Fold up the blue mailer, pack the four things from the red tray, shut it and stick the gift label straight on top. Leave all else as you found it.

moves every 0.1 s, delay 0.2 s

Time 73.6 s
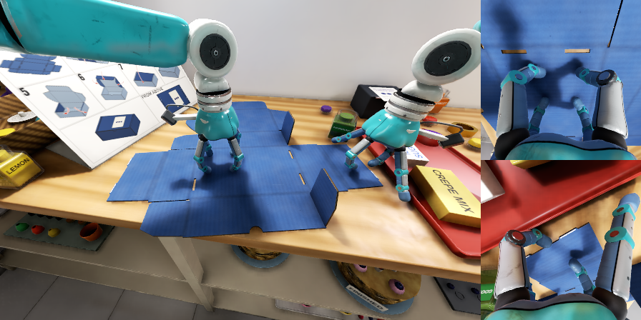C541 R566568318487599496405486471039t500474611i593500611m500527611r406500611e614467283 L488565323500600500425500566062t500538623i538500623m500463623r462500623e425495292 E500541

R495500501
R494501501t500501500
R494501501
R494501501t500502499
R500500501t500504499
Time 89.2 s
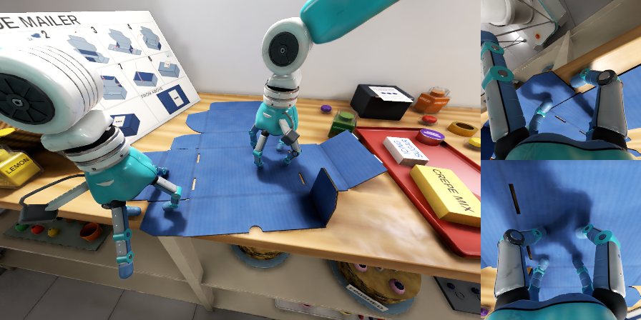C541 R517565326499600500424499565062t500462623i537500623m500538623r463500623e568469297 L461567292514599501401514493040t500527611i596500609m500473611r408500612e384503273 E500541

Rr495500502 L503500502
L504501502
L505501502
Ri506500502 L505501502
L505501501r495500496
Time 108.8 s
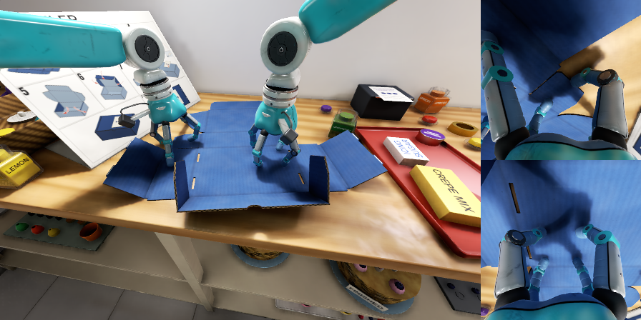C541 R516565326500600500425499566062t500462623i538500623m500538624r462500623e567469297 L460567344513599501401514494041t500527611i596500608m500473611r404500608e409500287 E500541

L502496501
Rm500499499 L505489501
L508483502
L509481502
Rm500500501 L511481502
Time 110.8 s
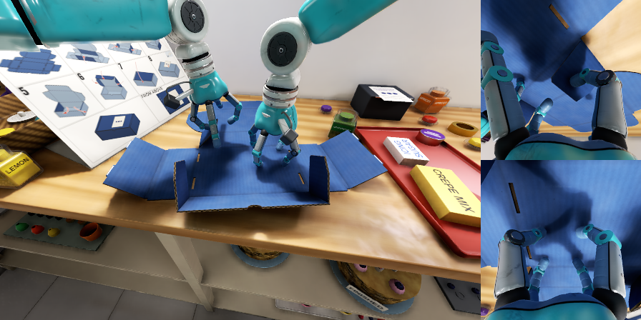C541 R516565326500600500425499566062t500462623i538500623m500538623r462500623e567469297 L488557346525597501403525494041t500528613i596500608m500473611r404500608e426497292 E500541

L509515501t500500499
Ri512500503 L504507501
Rt500499501 Lt500500499
Lt500499500
Lt500499500
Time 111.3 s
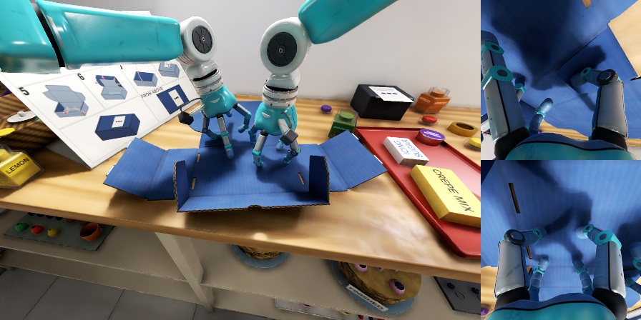C541 R516565326500600500425500566062t500462623i538500623m500538623r462500623e567469297 L493563346531595501405531494042t500528612i596500608m500473611r404500608e432501290 E500541

L499496501t500499500
L497487501
L494475501
Rr492500502 L491465501e479484505
L486460499
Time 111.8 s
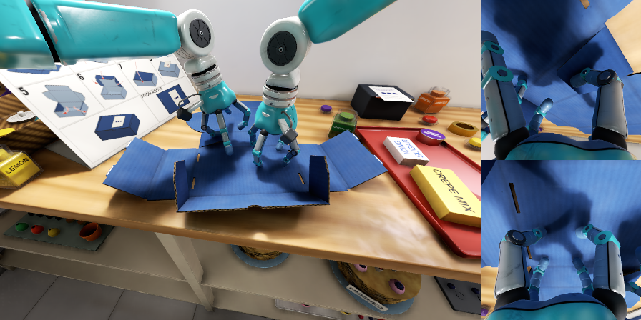C541 R516565326500600500425500566062t500462624i538500623m500538623r462500623e567469297 L492559346531595501405531494041t500527611i596500608m500473611r404500608e430500290 E500541

L480460497500500500500
L474466494
Rt500499500i512500502 L470474492
L472482492
L478488494
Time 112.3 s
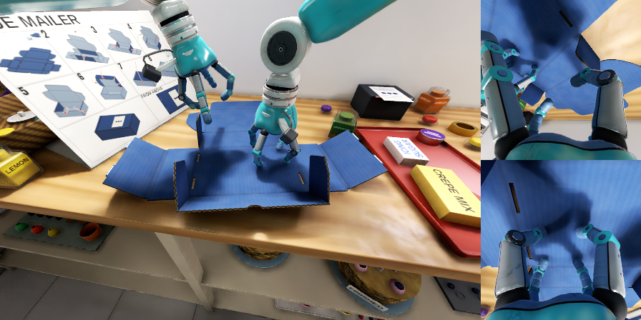C541 R516565326500600500425500566062t500462624i538500623m500538623r462500623e567469297 L482540343531595502405531494041t500527611i596500608m500473611r404500608e416492292 E500541

L487493497
Ri513500501 L495497499
hold
hold
hold
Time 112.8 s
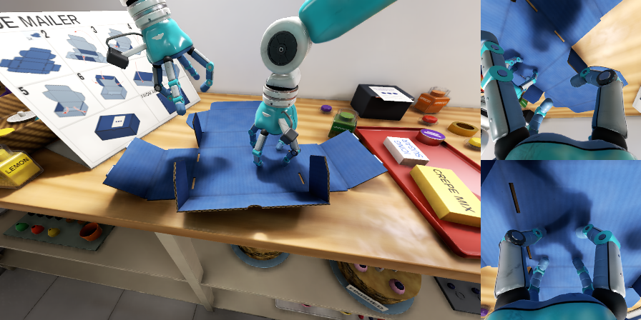C541 R516565326500600500425500566062t500462623i538500623m500538623r462500623e567469297 L474535341531595502405531494041t500527611i596500608m500473611r404500608e405491290 E500541

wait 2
Ri512500502 Lt500505505i497500503m500495505r503500503
Rm500499500 Lt500517511i489500508m500481512r511500508
Rt500500499 Lt500533513i482500513m500469513r519500513
Lt500535508i480500512m500463508r521500513
Lt500530501i485500508r515500508
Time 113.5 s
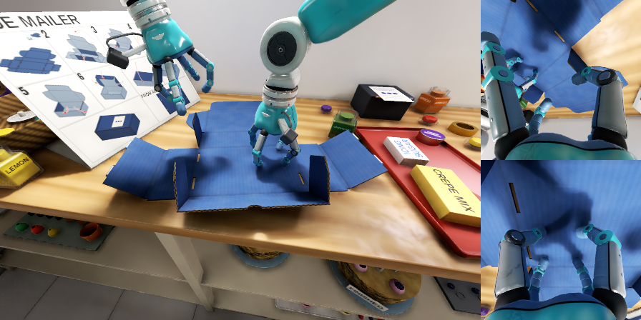C541 R516565326500600500425500566062t500462623i538500623m500538623r462500623e567469297 L474535341531595502405531494051t500532616i593500611m500468616r406500611e405491290 E500541

Rt500500501 Lm500482498
Rt500500501
hold
L499500501t500496500i495500500m500502499r505500500
L496501497499497501500t500487500i487500500m500511500r512500500
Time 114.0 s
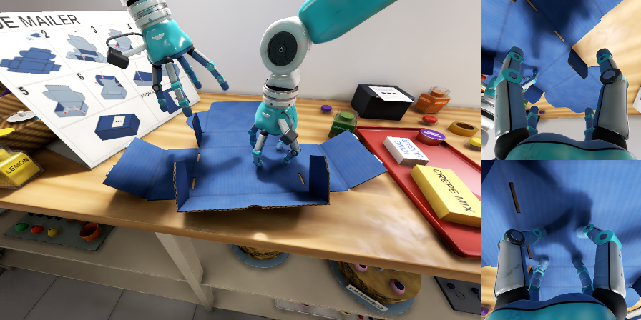C541 R516565326500600500425500566062t500462623i538500623m500537623r462500623e567469297 L474535341531595502405531494126t500572623i574500623m500430624r427500623e405491290 E500541

Rm500501500 L492501492498493501500t500488500m500511500r512500500
L488502487497489502500t500490500i489500500m500511500r511500500
L485503483497487503500t500494500i489500500m500510500r511500500
L484504482496485503500t500495500i489500500m500510500r511500500
Ri511500502 L484503481496485503500t500496500i489500500m500510500r511500500
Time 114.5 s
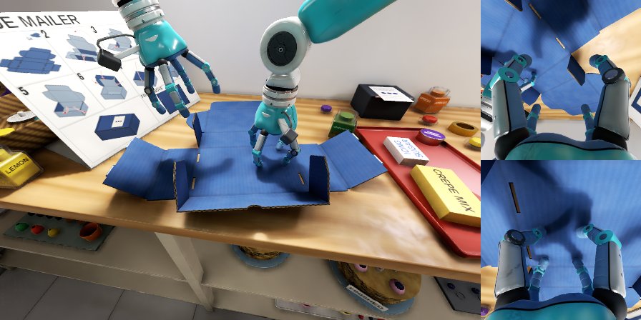C541 R516565326500600500425500566062t500462623i538500623m500538623r462500623e567469297 L471536337529596502406529484107t500560624i560500623m500440624r440500623e401491288 E500541

L484503481496485503500t500495500i489500500m500510500r511500500
Rr491500502 L483503481496485503500t500493500i489500500m500511500r512500500e482499490
L483504481496485503500t500492500i489500500m500511500r511500500
L483504481496485503500t500491500i495500500m500506500r505500500
L482506481495485503500t500492500i495500500m500505500r505500500
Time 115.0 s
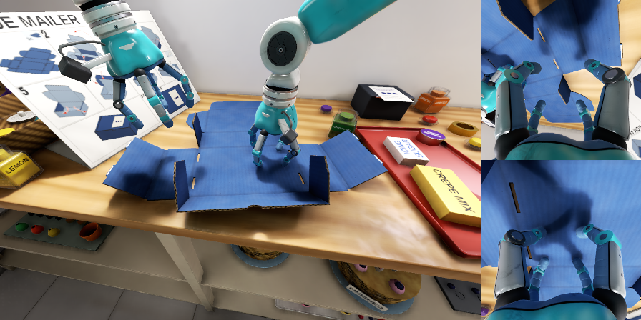C541 R516565326500600500425500566062t500462623i538500623m500538623r462500623e567469297 L462538326523597503413522456084t500552624i545500623m500454624r455500623e391493282 E500541

Rt500501500 L480507482496485503500t500491500m500504500
L477511482496486502500t500498499i493500499m500507499r507500499
Ri511500503 L474516484496487501500t500490497i482500495m500519495r518500495
L472522488497491499500t500496499i496500499m500505499r504500499
L472526492499495497500t500498501i504500501m500496501r496500501
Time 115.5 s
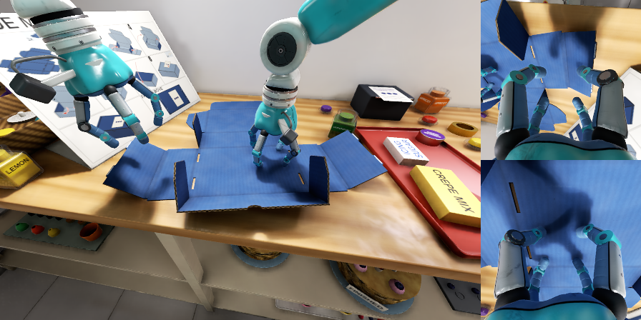C541 R516566326500600500425500566062t500462623i538500623m500538623r462500623e567469297 L451542315518598502428514432063t500540624i537500623m500463624r463500623e381494275 E500541

L477523496500497497500t500501501
L484517499500499498500m500493501
Rt500499500i511500502 L492509501
hold
L500500502r499500500
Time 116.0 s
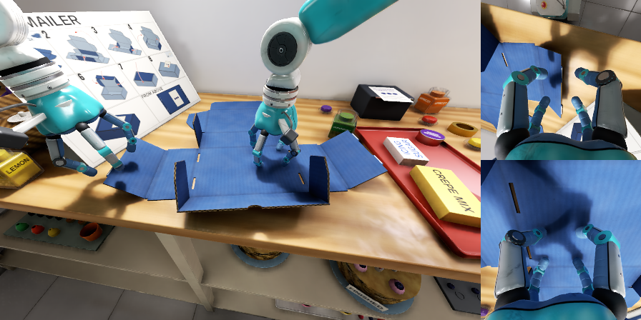C541 R516565326499600500425500566062t500463623i538500623m500538623r462500623e567469297 L438554311521598502436515425059t500536623i535500623m500464623r465500623e372497263 E500541

hold
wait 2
L509506502500500495500
L518512503500500490500
L523515503500500487500
L524514503501500486500
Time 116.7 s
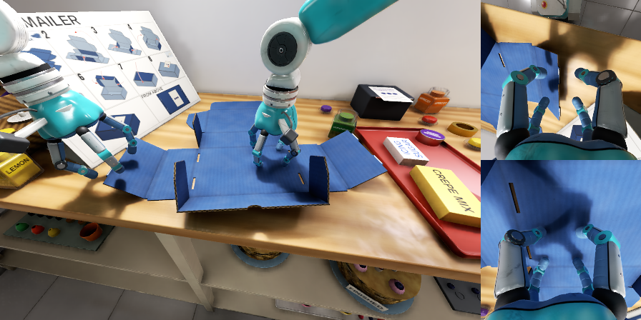C541 R516565326499600500425499566062t500462623i538500623m500538623r462500623e567469297 L439555311524597502436517425060t500536623i536500623m500463623r463500623e372499263 E500541

L523511502501500487500
L520505502501499488500
L516498502500499491500
Rr492500502 L514492502500500495500
L511488503
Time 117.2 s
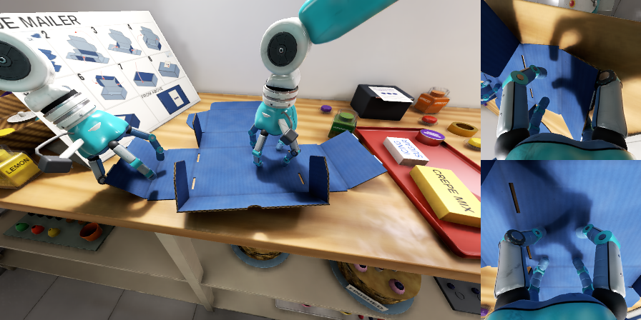C541 R516565326499600500425499566062t500462623i538500623m500538623r462500623e567469297 L452562312546589503442533425060t500536623i536500623m500463623r463500623e375508260 E500541

Ri511500501 L509485502500500499500
L509484502
L509484502
Ri511500502 L512482502
L516481502500501501500r502500500
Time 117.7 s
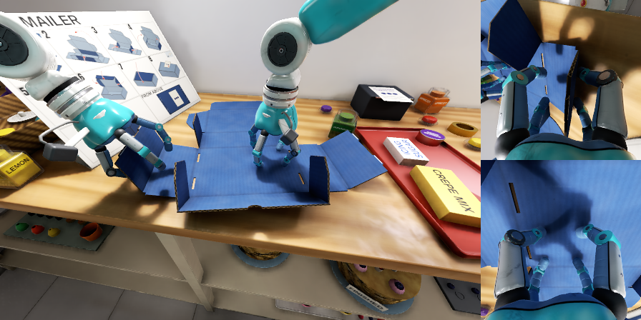C541 R517566326500600500425500566062t500462623i538500623m500538623r462500623e567469297 L457555312550586503444536425061t500538623i536500623m500463623r462500623e377507262 E500541

L520482502500501506500
Rm500499500 L523485503499500511500
L524489503498500514500
Rt500501500 L524492503498501516500r503500500
L525495503498501517500r503500500
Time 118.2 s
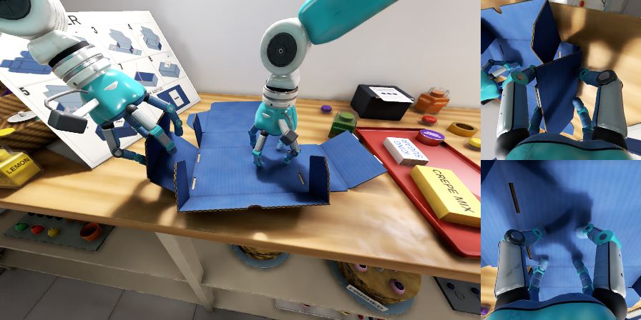C541 R517566326500600500425500566062t500462623i538500623m500538623r462500623e567469297 L465546313542591503441530425060t500537623i536500623m500463623r462500623e382503271 E500541

L525497503499501518500r503500500
L525500502499501518500
L523499502498500516500
L512490502499500511500r503500500
L498478501500500505500
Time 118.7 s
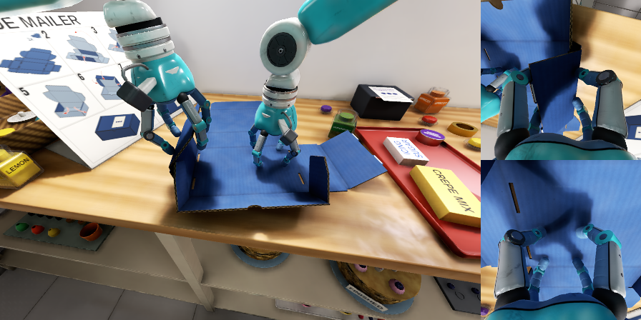C541 R516566326500600500425500566062t500462623i538500623m500538623r462500623e567469297 L477543313512599501434509425060t500537623i536500623m500463623r463500623e403497287 E500541

L484469501500500499500
L476466500500500495500
L478471500500500494500
L484480500500500496500r499500500
Rm500501500 L492490501r498500500
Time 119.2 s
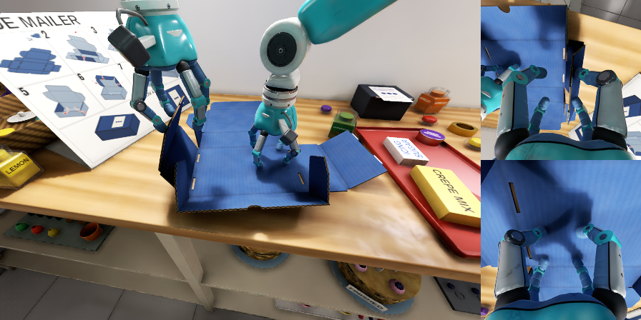C541 R516566326500600500425500566062t500462623i538500623m500537623r462500623e567469297 L474531313505600501434504425060t500537623i536500623m500463623r465500623e404490289 E500541

L497496501
hold
Ri511500503
R501511498i505500502r496500501 L502501501t500504500i504500500m500496500r496500500
R501502498t500506499i493500500m500491499r508500499 L508503496t500505500i505500500m500495500r495500500
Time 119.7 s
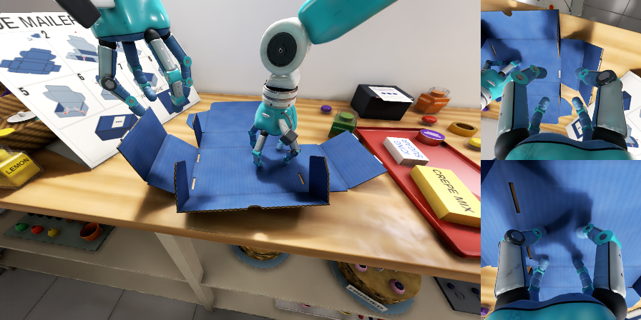C541 R516566326500600500425500566062t500462623i538500623m500538623r462500623e567469297 L470526313509600501434507425060t500537623i536500623m500463623r464500623e399488288 E500541

R501492500499498500500t500512497i483500496m500482496r518500496 L517506490500500501500e512501505
R499489507500493500500t500515496i477500493m500478494r523500493 L527508483500500503500r497500500
R496489513501489500500t500497501i503500500m500504501r497500501 L534509476500500504500
R495494516500487500500 L537512473499500503500i501500500
R495496518500486500500i514500504 L538515474499500503500
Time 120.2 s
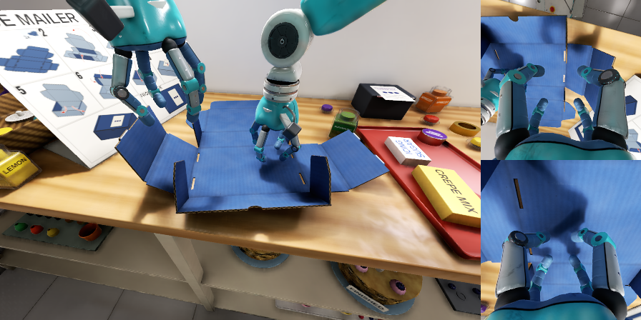C541 R516563327500600500422500562038t500473621i525500621m500524620r476500620e568467296 L477528308507600501434505425069t500541623i541500623m500459623r459500623e404488289 E500541

R495497518500486500500 L537519476500500503500
R495498517500487500500r497500500 L535523476
R495498515500488500500 L529527479500500501500
R495500513500489500500 L524529483
R497503510501492500500 L518523488
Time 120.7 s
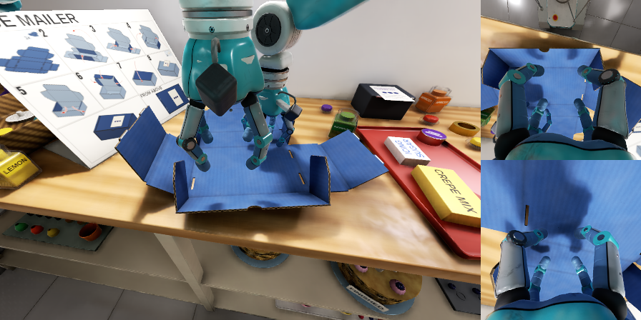C541 R514561337500600499409500541057t500465623i535500623m500535623r465500623e563473296 L497538295501600500434501425069t500541623i541500623m500459623r459500623e424494292 E500541

R499506507501495500500 L512516491
R499504503501497500500 L505507495
R499500500 L501501498
L500499499
hold
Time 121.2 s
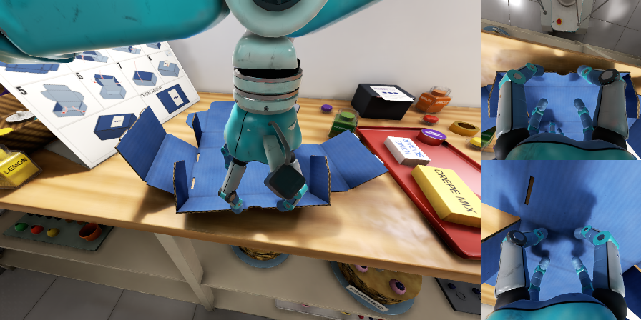C541 R512563342500600499404500528057t500465623i535500623m500535623r464500623e558478295 L505549289500600500434500425069t500541623i541500623m500459623r459500623e433500289 E500541

hold
hold
L500498498
hold
L500498498
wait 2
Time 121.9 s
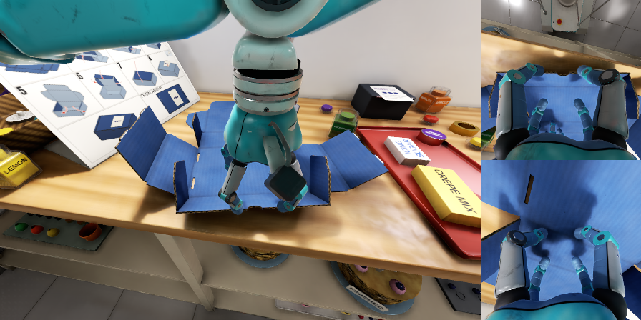C541 R512563342500600500404500528057t500465623i535500623m500535623r464500623e558478295 L505549289500600500434500425069t500541623i541500623m500459623r459500623e432500289 E500541

hold
R499502500
R498508501
R498511501
R499509500
R499510499
hold
